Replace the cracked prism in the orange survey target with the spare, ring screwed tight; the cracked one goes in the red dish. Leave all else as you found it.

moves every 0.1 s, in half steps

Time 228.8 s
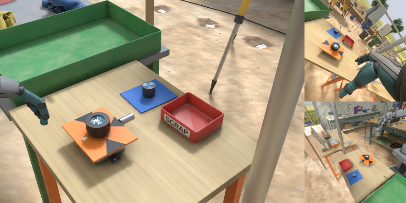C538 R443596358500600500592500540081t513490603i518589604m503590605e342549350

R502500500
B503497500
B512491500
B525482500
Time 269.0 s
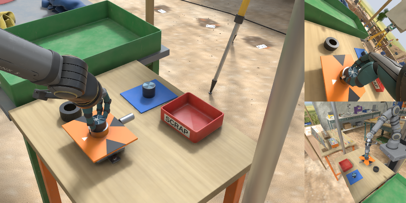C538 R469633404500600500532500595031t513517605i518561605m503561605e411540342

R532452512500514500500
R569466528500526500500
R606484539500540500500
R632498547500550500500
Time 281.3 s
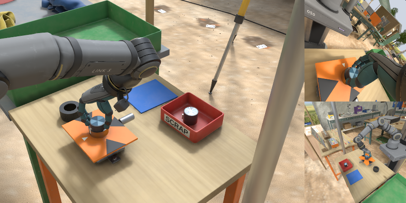C538 R469635403500600500406500534034t512515604i518561605m503563606e440564347

Rt500498500i500502500m500502500
Rt500495500i500507500m500505500
R500500500t500494500i500508500m501506500
hold
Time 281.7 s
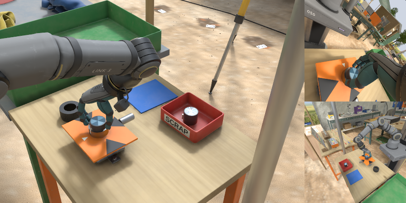C538 R469634403500600500406500534043t512511604i518566606m503567606e440564347

Rt501498500
hold
hold
R500494500
R500472502500502498500
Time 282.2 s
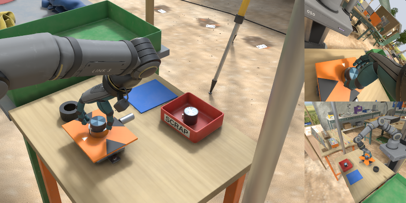C538 R469634403500600500406500534048t513509604i518569605m504570606e440564347

R494450509500504498500t500498500i500502500m500502500
R468452539500514500500t500492500i500508500m500508500
R440468574500524500500t500487500i500513500m500513500
R417488603500532500500
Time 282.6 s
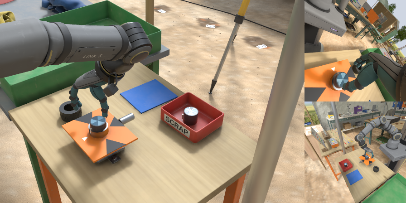C538 R463628410500600500409500541066t513500605i518579606m504579606e437560348

R407498617500536500500
R405508618500538500500
R410518612500536500500
R432536582502528500500
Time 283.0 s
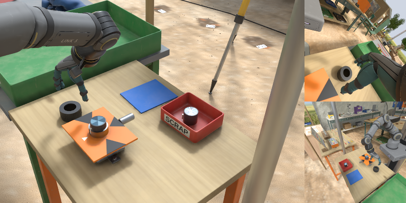C538 R449629428500600499418501558074t513496604i518582606m504583606e432556353

R459550548
R483544520502508500500
R497528505
R500512500
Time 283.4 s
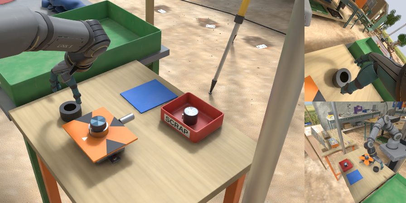C538 R446636432500600500422500562074t513496604i518582606m504583606e433557356

hold
hold
hold
R500516498
R502534499
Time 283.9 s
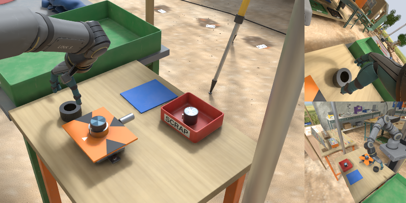C538 R446636432500600500422500562074t513496604i518582606m504583606e433557356

R502552499
R500560498
R500556498
R500548498
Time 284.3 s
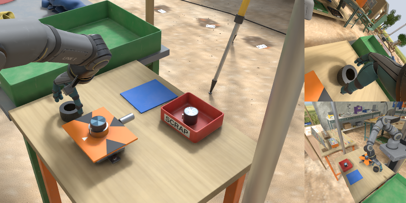C538 R446645432500600500422500562074t513496604i518582606m504583606e436561357

R500532498
hold
hold
Rt500503500i500498500m500498500
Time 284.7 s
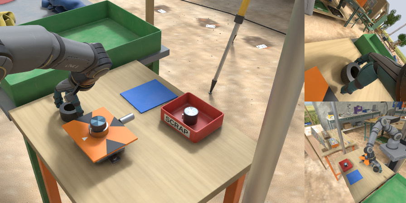C538 R446649432500600500422500562074t513496604i518582606m504583606e437563357

Rt500509500i500492500m500493500
Rt500512500i500489500m500489500
Rt500512500i500489500m500489500
Rt500503500i500499500m500499499
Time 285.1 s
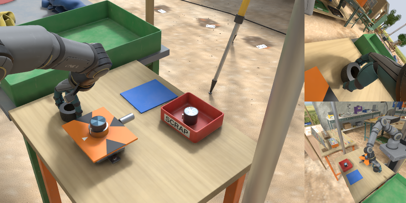C538 R446649432500600500422500562054t513506605i518572606m504573606e437563357

Rt501516499i500491500m500495499
Rt502530494i499482497m500491498
Rt503539489i499474495m500486498
Ri499474495
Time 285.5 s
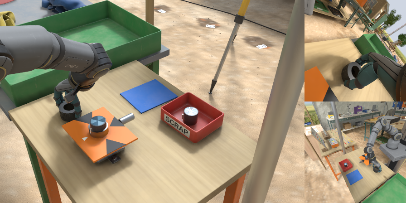C538 R446649432500600500422500562049t513510605i518571605m503572605e437563357

Ri499473494m500484497
Rt502532491i499477496m500486497
Rt501526494i499481497m501489498
Rt501518497i500487499m501492499
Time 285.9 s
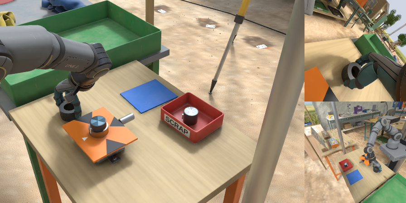C538 R446649432500600500422500562049t513510605i517571605m503571605e437563357

Rt500513498i500490499m501494499
Rt500510499i500493500m500496500
R500496500t500507500i500495500m500497500
R500472500t500509500i500494500
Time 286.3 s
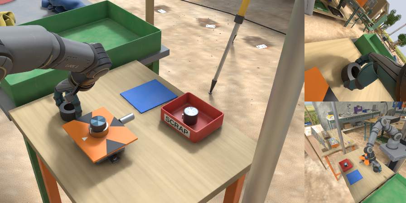C538 R446649432500600500422500562051t513508605i518571605m503572605e437563357

R502442499t500515498i499490499m500495499
R503406497500496500500t501525496i499485498m500491499
R509386490500488500500t503536490i499477495m501487497
R526396469500458500500t503536490i499476495
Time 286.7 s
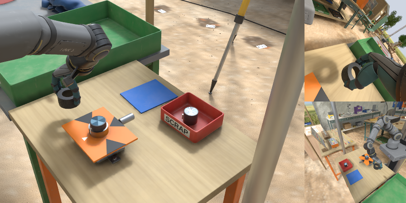C538 R446635431501600500420500560049t512509604i518570605m503571605e434558356

R546422448500426502500t503533491i499478496
R563454427500400502500t502529493i499481497m500489498
R570476418498388501500t502523496i499485498m500491499
R573488415498382500500t501518498i500489499m500494499
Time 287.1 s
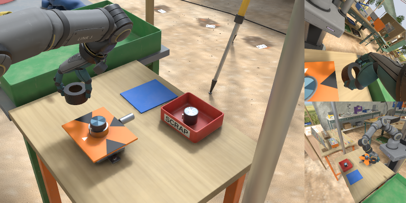C538 R455627421500600501401500513049t512509604i518570605m503571605e437562357

R573492413498382500500t501513499i500492500m501495500
R573494415498382501500t501510500i500494500m501496500
R567496420498388501500t501508500i499495500m501497500
R553502437498406501500t501511499i499493499m500496499
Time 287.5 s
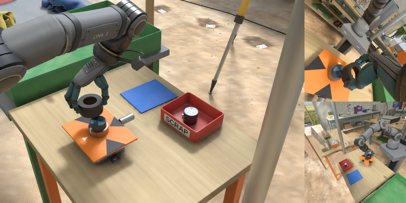C538 R466627408500600501411500454051t513508605i518570605m504571606e439569362

R538512456498424501500t501519497i499488499m500493499
R521524474498444500500t502531493i499481497m500489498
R511530488498458500500t503538489i499476495m500487497
R503526495500474500500t503535491i499478496
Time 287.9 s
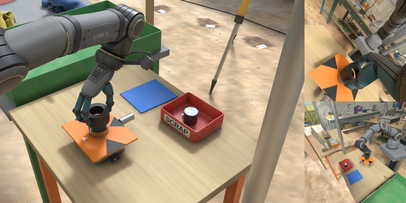C538 R470630404500600500430500429048t513510604i518570605m503571605e439570364

R502516499500486500500t502530493i499480497m501489498
R500506498t501525495i500484498m501491498
Rt501519497i500488499m501493499
Rt500514498i500491499m501494499
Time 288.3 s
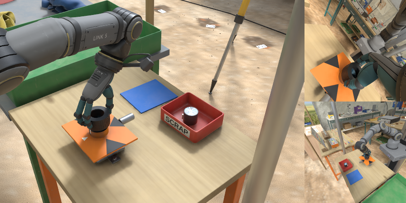C538 R470631404500600500433500426049t513509605i518570605m504571605e440570364

Rt500510499i499493500m500496500
Rt500507500i499496500m500497500
R500500498t501509500i499495500
R499502498t501515499i499491499m500495499
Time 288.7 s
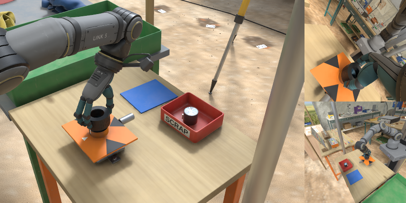C538 R470631404500600500432500426051t513508605i518571605m503571605e440570364

R499506498t502524496i499485498m500492498
R499508498t503535491i499478496m501487497
R500510498t503536490i500477496
R500512498t502533491i500479496m501488498
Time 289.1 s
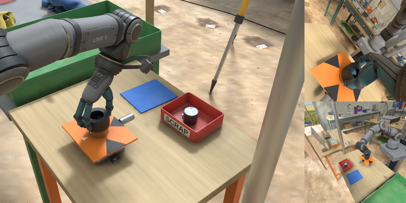C538 R470633404500600500432500426048t513510605i518570605m504571605e440571364

R500512498t502529493i500481497m500489498
R500512498t501523496i499485498m500491499
Rt501517498i499489499m500493499
Rt500513499i499492500m501495500
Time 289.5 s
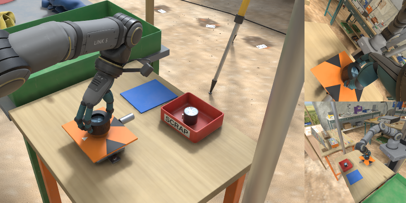C538 R470634404500600500432500426050t513508605i518570605m503571605e440571364

R500502500t500510500i499494500m501496500
Rt500508500i499495500m500497500
Rt500512499i499493499m500495499
Rt501521497i499487499m500492499
R500502500500504500500t502533492i499479497m500488498
R500502500500530500500t503539488i499474495m500486497
R498502500500564500500t503537489i499476495
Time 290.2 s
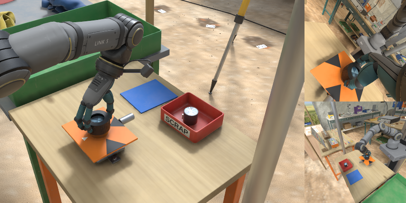C538 R470634404500600500428500431048t513510605i518570605m503571605e440571364

R496502499500600500500t502533491i499478496m501488497
R496502499500624500500t501527494i499482497m501490498
R496502499500640500500t500521497i499487499m501492499
R496502501500648500500t500516498i499490499m500494499
